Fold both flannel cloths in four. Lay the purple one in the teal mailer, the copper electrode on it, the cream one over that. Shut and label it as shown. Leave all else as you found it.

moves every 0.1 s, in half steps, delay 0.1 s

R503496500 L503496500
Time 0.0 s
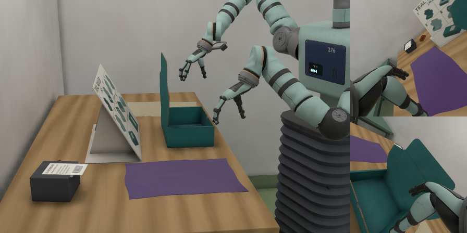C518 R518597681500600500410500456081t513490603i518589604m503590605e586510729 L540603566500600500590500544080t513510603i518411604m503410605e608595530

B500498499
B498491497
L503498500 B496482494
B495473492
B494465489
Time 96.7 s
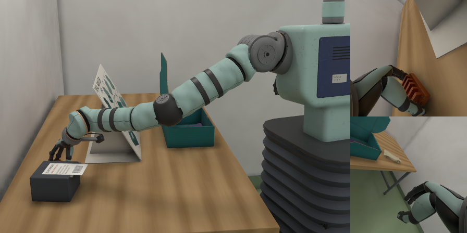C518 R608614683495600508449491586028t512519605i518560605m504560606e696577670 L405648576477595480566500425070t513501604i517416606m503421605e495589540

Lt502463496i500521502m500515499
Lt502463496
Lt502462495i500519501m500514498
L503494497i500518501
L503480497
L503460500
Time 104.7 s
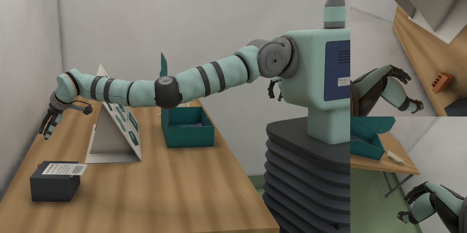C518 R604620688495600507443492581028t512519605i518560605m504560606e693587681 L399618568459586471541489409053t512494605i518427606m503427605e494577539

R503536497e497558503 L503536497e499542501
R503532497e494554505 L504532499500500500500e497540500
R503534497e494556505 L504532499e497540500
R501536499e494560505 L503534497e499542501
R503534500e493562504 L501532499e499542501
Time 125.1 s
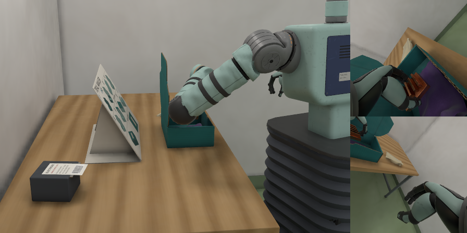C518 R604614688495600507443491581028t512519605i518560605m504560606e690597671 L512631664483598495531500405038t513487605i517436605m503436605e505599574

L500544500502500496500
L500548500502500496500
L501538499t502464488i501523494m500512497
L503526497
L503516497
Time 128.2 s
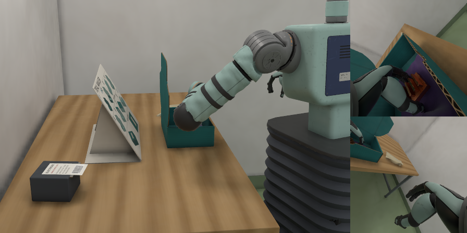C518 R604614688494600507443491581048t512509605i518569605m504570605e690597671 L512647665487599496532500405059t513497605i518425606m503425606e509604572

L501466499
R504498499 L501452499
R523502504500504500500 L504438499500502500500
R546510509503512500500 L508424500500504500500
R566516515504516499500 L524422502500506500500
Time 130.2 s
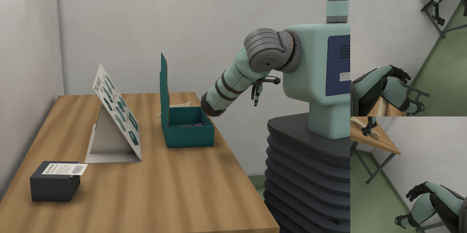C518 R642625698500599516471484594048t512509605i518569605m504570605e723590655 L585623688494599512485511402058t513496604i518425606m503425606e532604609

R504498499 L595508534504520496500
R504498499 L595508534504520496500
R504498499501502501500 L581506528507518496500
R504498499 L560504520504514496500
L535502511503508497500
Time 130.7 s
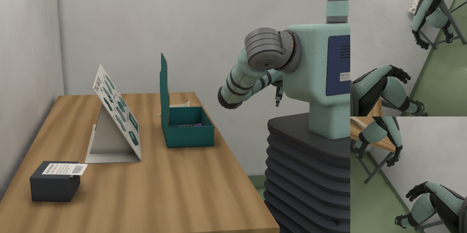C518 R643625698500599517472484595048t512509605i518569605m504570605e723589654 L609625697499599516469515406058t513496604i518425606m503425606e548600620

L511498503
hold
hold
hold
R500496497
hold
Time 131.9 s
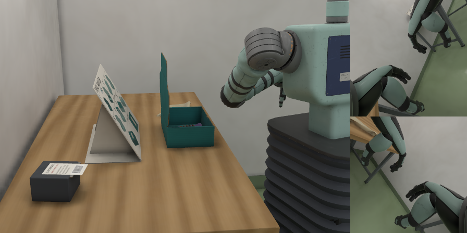C518 R643625698500598517472483595048t512509605i518569605m504570605e723590654 L613626699500598517466516407058t513496604i518425606m503425606e550599621

B501498503
B503494510
B506490518
B508485525
B511480533
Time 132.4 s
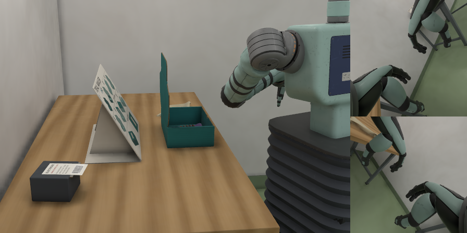C518 R641625700500598518469483594048t512509605i518569605m504570605e723589659 L611626700500598518469517406058t513496604i518425606m503425606e551599621

B513477541
B516473547
B518469553
L499498499 B520466560
B522463565
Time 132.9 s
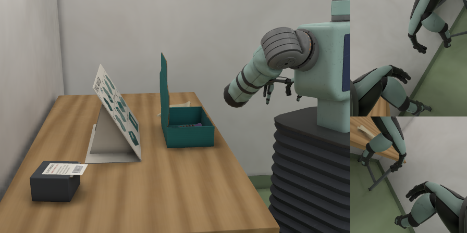C518 R630625715497598517454483587048t512509605i518569605m504570605e717589688 L600626710497598517485516403058t513496604i518425606m503425606e553599622

B524460569
B525458573
B526457576
B527456578
B528454580
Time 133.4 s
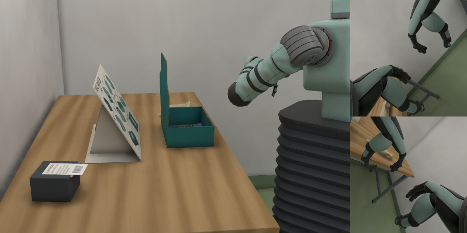C518 R602625737492598515430483569048t512509605i518569605m504570605e696590732 L575626723492598515515516402058t513496604i518425606m503425606e557599624

B529454581
B529455580
B528455579
B527456578
B526457575
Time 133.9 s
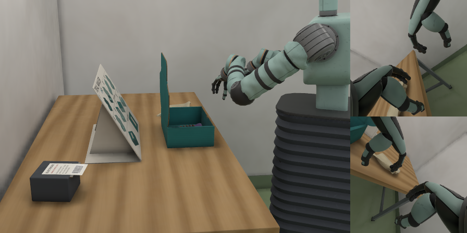C518 R572625748488599512413484547048t512509605i518569605m504570605e659590773 L550626728488599512542516411058t513496604i518425606m503425606e560599628

B525459572
B523461568
R500496497 B521464563
B520467557
B518470551
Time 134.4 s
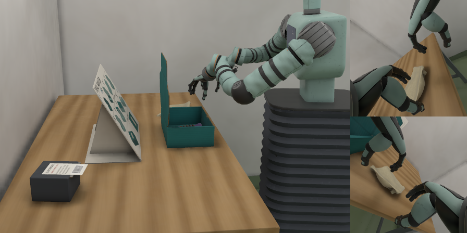C518 R538625751485599508403483520048t512509605i518569605m504570605e618590799 L523626724485599508566516427058t513496604i518425606m503425606e562599631

B515474545
B512478538
B510483531
B507487523
B505491515
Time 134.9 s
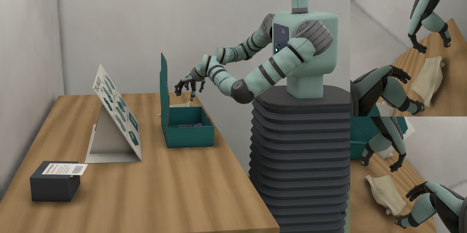C518 R521625748484599506402484506048t512509605i518569605m504570605e590590808 L510626720484599506576516437058t513496604i518425606m503425606e563599634

B502496507
hold
hold
hold
hold
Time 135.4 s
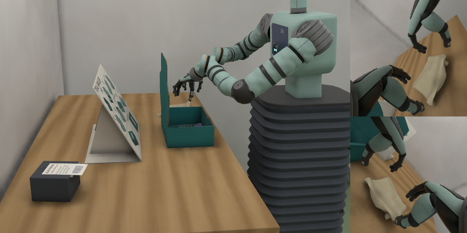C518 R519625747483598505401483503048t512509605i518569605m504570605e585590809 L509626719484598506578517439058t513496604i518425606m503425606e563599634

hold
hold
hold
hold
R496520504499496496500 L500518506499498496500t500496500i500503500m500504500
R490544512499490490500 L497542514496496490500t500495500i500504500m500505500
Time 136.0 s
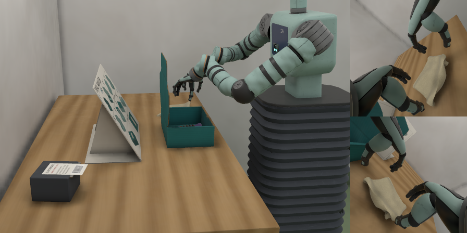C518 R519625747484598505401483503048t512509605i518569605m504570605e586589809 L508626719484598506578516439058t513496604i518425606m503425606e563599635

R484562518496486487500 L496558523496496487500i500504500e497490535
R482570519495486486500 L495566524496494487500t500495500m500501500e489478535
R487556512496490490500 L495554515497496491500t500485499i499509499m500505499e484474523
R496538504499496496500 L497536506499498496500t500496500i500503500m500502500e485480511
R499528499 L499526499t499503500i500499500m500501500e488482505
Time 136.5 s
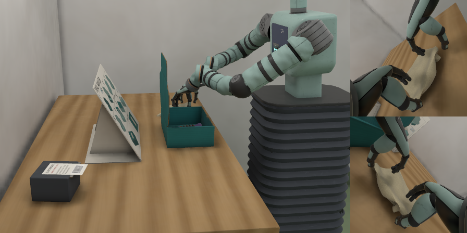C518 R515641751494600502400494493048t512509605i518569605m504570605e586588811 L507641724494600501581506442048t513491604i518430606m503429606e561596643

R500524497 L500522497m500498500e490484504
R500520500 L499518499e493486507
R500516500 L500514500t500502500e496492507
R501506499 L501506499e498494504
hold
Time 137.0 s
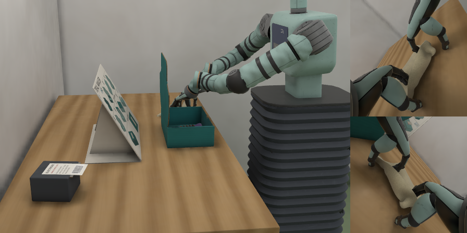C518 R514649752495600501400495493048t512509605i518569605m504569605e587591809 L506649724494600501581505442047t512491604i518430605m503431605e558592644

Rm500500501 L501502499
Lm501500501
Rt501499500
Rt501503500i500497500m500498501 Lt500497500i500503500m501502501
R499504499t500505500i500495500m500495500 L500502500t500495500i500505500m500505500
R496504501i500495500 L497502500i500505500e493492504
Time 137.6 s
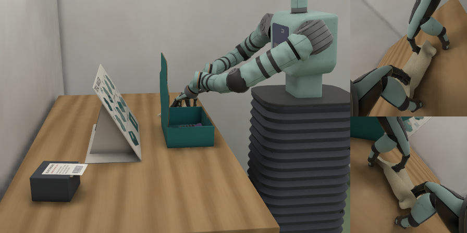C518 R514649752494600501400494492046t512509605i518569605m503568605e587591809 L506649724494600501581505442046t512491604i518431605m504431605e558591644

R496504501t500505500i500495500m500495500 L496504501t500495500i500505500m500505500e490486504
R496504501t500504500i500495500m500495500 L494502500t500495500i500505500m500505500e493486504
R496504501t500505500i500495500 L494502500i500505500m500505500e496488504
R497504503t500504500i500495500m500496500 L494504500t500495500i500505500m500504500e496488504
R497504503t500505500i500495500m500496501 L496502498t500496500i500505500m500504501e496488504
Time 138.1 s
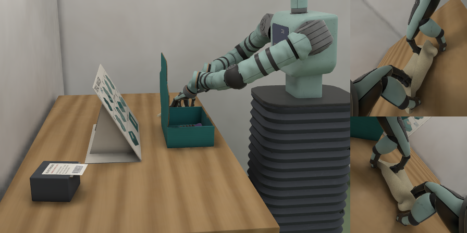C518 R512649752494600501400494492034t513515605i518562605m504562605e586591808 L505649725494600501581505442034t512486605i518438605m503438605e556588645

R497504503t500505500i500495500m500496501 L494502497t500495500i500505500m500504501e497488506
R497504503t500505500i500495500m500496501 L494504497t500495500i500506500m500504501e496490507
R497504503t500505500i500495500m500495500 L494504497t500495500i499506500m500505500e496490507
R497504503t500505500i499495500m500495500 L494504497t500495500i499506500m500505500e496490507
R496504504t500505500i499495500m500495500 L494504497t500495500i499506500m500504500e497490508
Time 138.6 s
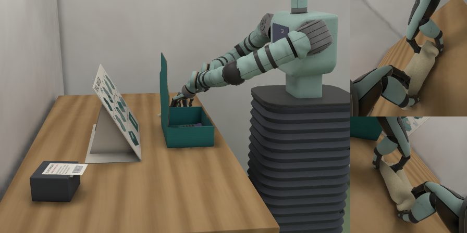C518 R511649752494600501400494492023t513521605i518556605m504556605e585591808 L503649725494600502581506442023t513481605i518444606m504444605e555585647

R496504504t500505500i499495500m500496500 L494504497t500494500i500506500m500504501e497490508
R496504504501500499500t500506500i500495500m500496501 L493504496i500507499m500504500e497490508
R497504506t500506500i500494500m499496501 L493504496t500493499i500507499m500505500e497490508
R497506506t500507499i500494499m499496500 L493504496t499493499i499508499m500505500e500492508
R496506504t500508499i499493500m500495500 L494504497t499493499m500505500e501496507
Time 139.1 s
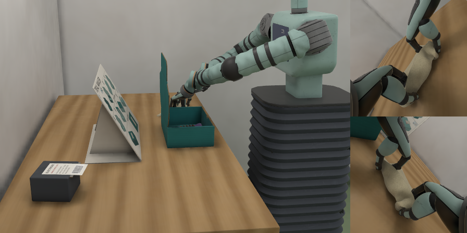C518 R509648753494600501401494492010t512527605i518550606m504549605e584591808 L502648726494600502581506442010t514475605i519451606m504451605e553581649

R496506504t500508499i499493500m500495500 L494504497i499507499m500505500
Rt501503499i499493499m500495500 Lt500495500m500505500
Ri500498499m500495500 Lt500494500i500502499m500505500
Rm500495500 Lt500494498i500505498m500502499
R503504503t500506499i500498499m500500499 Lt501484494i499512495m500505497
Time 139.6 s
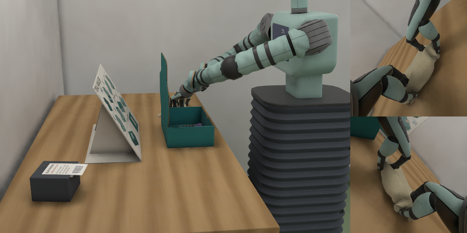C518 R508648753494600501400494492005t513526606i518544606m504543605e583591808 L501648726495600502581505442003t513472606i518455606m504456606e553580650

R503496503t501515496i499490496m500498498 L499496493t502476490i498518493m500508496
R503486503t502524491i498484493m500495497 L500484494t503473488i497519491m500508496
R503472500t503527488i498482491m500494497 L503472497
R504464499 L502466496
R504474499 L503474494
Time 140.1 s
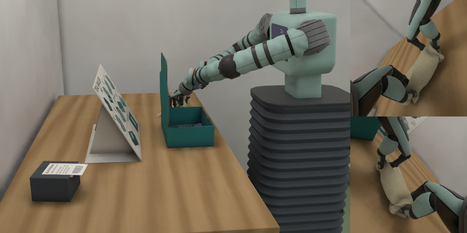C518 R508645753495600501400495492000t513530605i518542605m503541604e583589809 L500645726495600501581505442000t513470605i518458605m503457604e552579648

Ri498482491
hold
Lt503475489
R501494499m501494497 L501494499
R501476499501500504500 L503478497501500504500
R504456499503500509500 L504458496503500509500
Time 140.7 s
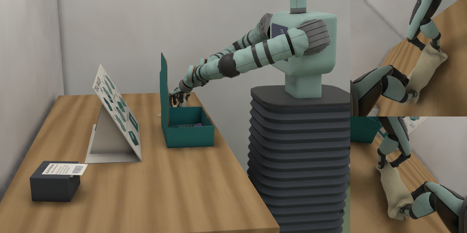C518 R508643753495600501400495492000t513530605i518542605m503541604e583588809 L500643726495600501581505442000t513470605i518458605m503457605e551577647

R504434499504500510500 L504436496502500511500
R504416499505500514500 L504418496505502514500e483466473
R504410499505500517500 L503412494505500517500e484462471
R503412494505498517500 L505412490505498517500e487466471
R502420473505494517500 L508420471504494519500
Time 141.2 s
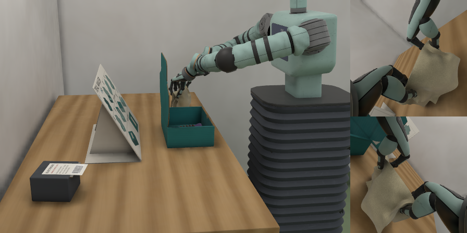C518 R508624753483598505402483492000t513530605i518542605m502541604e583581813 L500625726483598505580517443000t513470605i518458605m503457605e547570640

R503428451505488520500 L513430447502490520500
R504436434504484521500e467512482 L520436427504484521500
R503444421504482521500e457522472 L521444414504480521500
R500456412504482519500e451534456 L516456409502482517500
R499468408502484514500e445540442 L512468404501484513500
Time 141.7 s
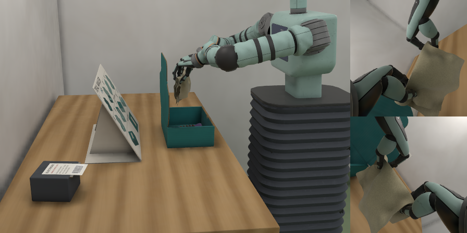C518 R508606739464593505408465480000t513530605i518542605m502541604e575582809 L504606711463593506581535453000t513469604i518458605m503457605e546567623

R496482402501486507500e442542429 L508484400500486508500
R492492398501488504500e441542419 L502494397498488504500
R491496396500488503500e445536415 L499498394499488501500
R491498396500488503500e451528415 L501500392499488501500
R491498396500488503500e455518414 L501498395498488504500
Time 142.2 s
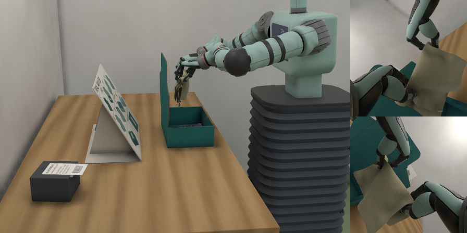C518 R505601712457590501414459468000t513530605i518542605m502541604e560593789 L505602684456590502583541463000t513469604i518458605m503457605e552566600

R492498395500488503500e459510415 L501498395498488504500
R494498396500488503500e462504415 L502498394499488501500
R492500401498488504500e467498421 L501502398499490501500
R487516416498490507500e479498440 L494516415497492506500
R481536436500492511500e490500460 L487536436497492511500
